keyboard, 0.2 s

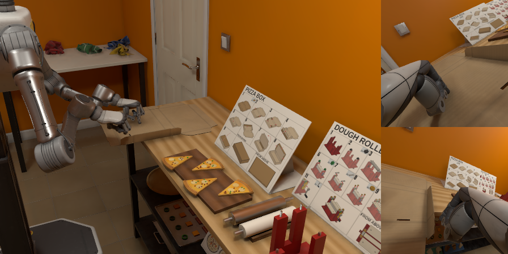R -289 734 1434, 26 93 28, 97 -25 -6, 0, tips 23 48 87, 19 50 134, 6 47 80, -11 43 71. L -258 796 1678, 38 92 -11, -92 36 -18, 0, tips 23 -48 87, 19 -50 134, 7 -47 80, -11 -43 71. Base. Camera 810, 0 44 90, 100 0 0

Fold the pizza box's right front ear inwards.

R> a1 s2 k1 q1 l1 index 0 1 0
